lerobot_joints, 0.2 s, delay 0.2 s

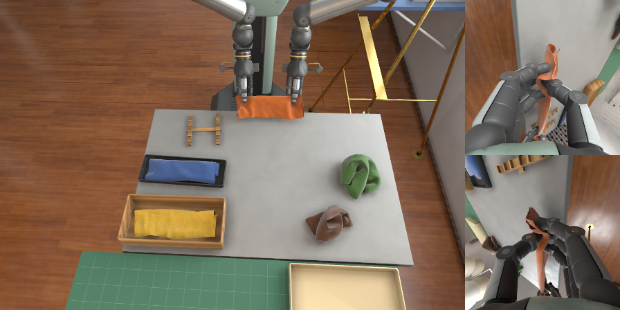R joints 119 9 -119 126 -66 -24 24, 504 -27 858, 58 5 -81, -81 0 -59, 0, tips 0 -8 145, 23 -2 144, 0 9 149, -23 0 145. L joints 113 40 -117 137 -69 -33 2, 506 164 858, 59 -4 -81, 81 -1 59, 0, tips 0 7 145, 23 3 143, 0 -10 150, -23 5 144. Torso joints 607. Base. Camera 1421 11 1870, -54 -6 -84, -5 100 -4
{"right_j1.pos": 119.0, "right_j2.pos": 8.9, "right_j3.pos": -118.9, "right_j4.pos": 126.3, "right_j5.pos": -66.4, "right_j6.pos": -24.1, "right_j7.pos": 23.7, "right_grip.pos": 0, "right_thumb_x.pos": 0.0, "right_thumb_y.pos": -8.2, "right_thumb_z.pos": 145.4, "right_index_x.pos": 23.0, "right_index_y.pos": -1.9, "right_index_z.pos": 143.8, "right_middle_x.pos": 0.0, "right_middle_y.pos": 8.9, "right_middle_z.pos": 149.0, "right_ring_x.pos": -23.0, "right_ring_y.pos": 0.3, "right_ring_z.pos": 145.0, "left_j1.pos": 113.0, "left_j2.pos": 40.1, "left_j3.pos": -116.6, "left_j4.pos": 136.8, "left_j5.pos": -69.4, "left_j6.pos": -32.6, "left_j7.pos": 2.1, "left_grip.pos": 0, "left_thumb_x.pos": 0.0, "left_thumb_y.pos": 6.6, "left_thumb_z.pos": 145.0, "left_index_x.pos": 23.0, "left_index_y.pos": 2.7, "left_index_z.pos": 143.2, "left_middle_x.pos": 0.0, "left_middle_y.pos": -10.0, "left_middle_z.pos": 149.6, "left_ring_x.pos": -23.0, "left_ring_y.pos": 5.3, "left_ring_z.pos": 144.0, "t1.pos": 607.0, "forward.pos": 0.0, "left.pos": 0.0, "turn_left.pos": 0.0}

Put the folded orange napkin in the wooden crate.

{"right_j1.pos": 119.3, "right_j2.pos": 9.3, "right_j3.pos": -118.8, "right_j4.pos": 126.2, "right_j5.pos": -66.3, "right_j6.pos": -23.7, "right_j7.pos": 23.1, "right_grip.pos": 0, "right_thumb_x.pos": 0.0, "right_thumb_y.pos": 8.8, "right_thumb_z.pos": 136.4, "right_index_x.pos": 23.0, "right_index_y.pos": -3.1, "right_index_z.pos": 143.2, "right_middle_x.pos": 0.0, "right_middle_y.pos": -7.0, "right_middle_z.pos": 142.0, "right_ring_x.pos": -23.0, "right_ring_y.pos": -3.5, "right_ring_z.pos": 142.8, "left_j1.pos": 113.7, "left_j2.pos": 39.8, "left_j3.pos": -116.7, "left_j4.pos": 136.8, "left_j5.pos": -69.3, "left_j6.pos": -32.0, "left_j7.pos": 2.3, "left_grip.pos": 0, "left_thumb_x.pos": 0.0, "left_thumb_y.pos": -8.7, "left_thumb_z.pos": 137.0, "left_index_x.pos": 23.0, "left_index_y.pos": 3.2, "left_index_z.pos": 143.2, "left_middle_x.pos": 0.0, "left_middle_y.pos": 6.7, "left_middle_z.pos": 142.9, "left_ring_x.pos": -23.0, "left_ring_y.pos": 8.6, "left_ring_z.pos": 142.7, "t1.pos": 606.9, "forward.pos": 0.2, "left.pos": -0.1, "turn_left.pos": 0.0}
